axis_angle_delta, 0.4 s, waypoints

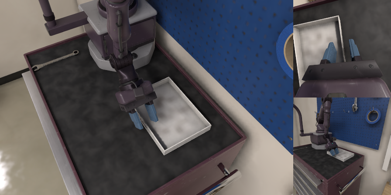R 343 -99 1004, 70 0 -71, 0 -100 0, 38. Camera 690 -290 1614, -54 30 -79, 50 86 -1

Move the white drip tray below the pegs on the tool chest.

position: -1.3 -1.4 8.2; rotation: -0.31 -0.78 -0.54 0.1; gripper: 9.4
